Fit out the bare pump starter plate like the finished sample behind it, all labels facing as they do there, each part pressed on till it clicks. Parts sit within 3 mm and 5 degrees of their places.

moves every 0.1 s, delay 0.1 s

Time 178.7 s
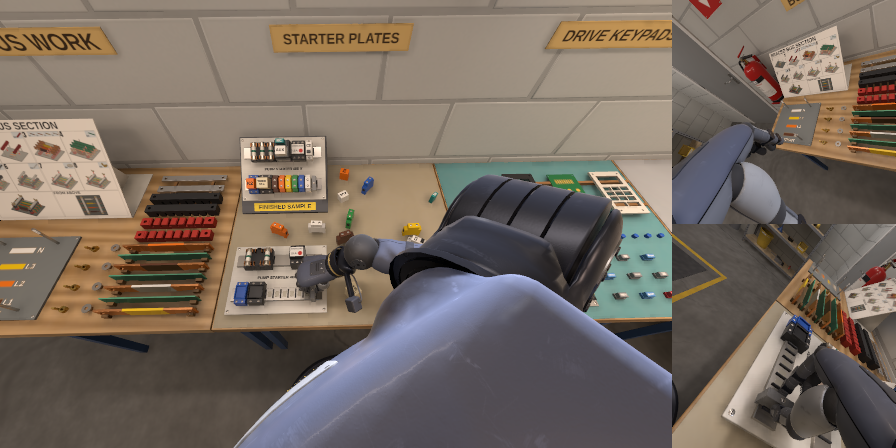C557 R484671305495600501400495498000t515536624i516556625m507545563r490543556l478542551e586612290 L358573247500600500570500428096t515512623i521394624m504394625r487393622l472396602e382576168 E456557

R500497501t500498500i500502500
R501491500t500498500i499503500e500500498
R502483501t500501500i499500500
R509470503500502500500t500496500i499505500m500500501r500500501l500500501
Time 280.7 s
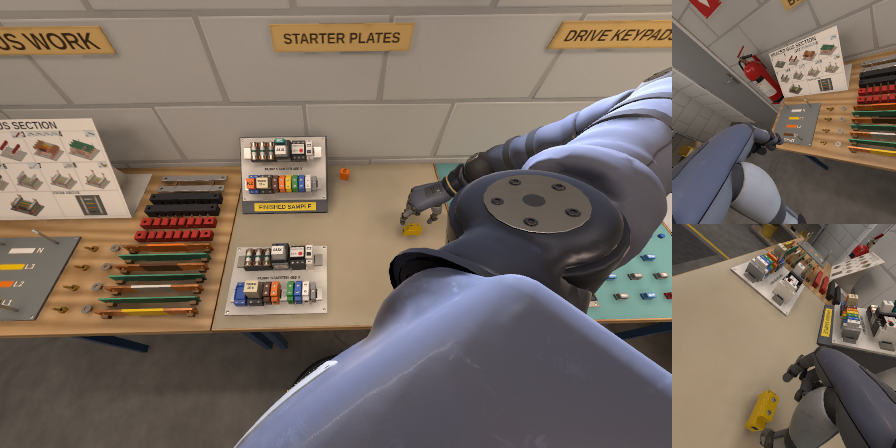C557 R558662353499600500400499496042t516508624i515585626m506543574r490540566l479539559e603548320 L358573247500600500570500428096t515512623i521394624m504394625r487393622l472396602e382576168 E456557

hold
hold
R500493500
R500484500
R501469499
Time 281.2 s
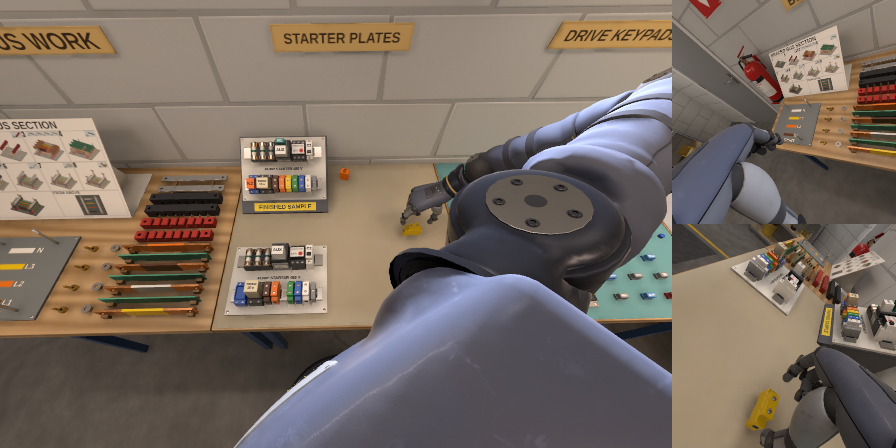C557 R558661353499600500400500496042t516508624i515585626m506543574r490540566l479539559e604548320 L358573247500600500570500428096t515512623i521394624m504394625r487393622l472396602e382576168 E456557

R500457499
R500452499
R499452498
R498453493499500500500
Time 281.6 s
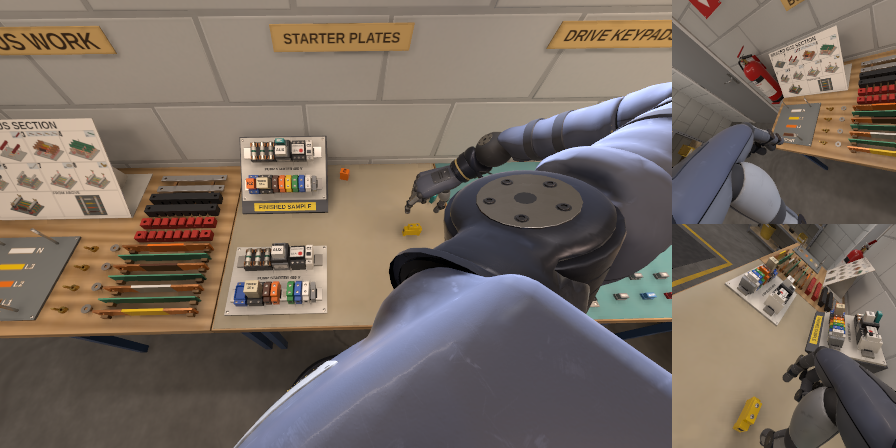C557 R558645353500600501400500496042t516508624i515585626m506543574r490540566l479539559e609540311 L358573247500600500570500428096t515512623i521394624m504394625r487393622l472396602e382576168 E456557

R496455488
R494459479
R492465470
R491474463
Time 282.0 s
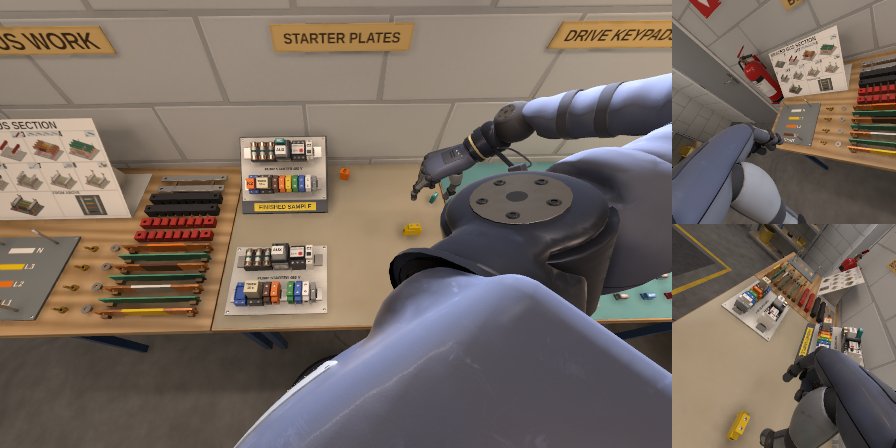C557 R557626348500600500400500496042t516508624i515585626m506543574r490540566l479539559e612529299 L358573247500600500570500428096t515512623i521394624m504394625r487393622l472396602e382576168 E456557

R490483461
R490492466
R493497475
R496499487
